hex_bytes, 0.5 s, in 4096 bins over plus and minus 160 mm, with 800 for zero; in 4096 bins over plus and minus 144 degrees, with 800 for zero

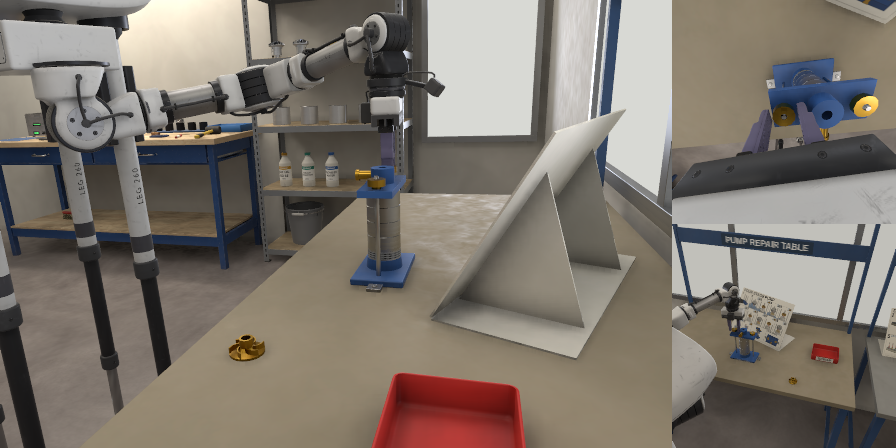R 88 140 889, 0 100 -1, -17 -1 -99, 36. Base. Camera 322, -1 26 96, 100 5 0

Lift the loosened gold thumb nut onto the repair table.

8018018028007FF802D2E800800800
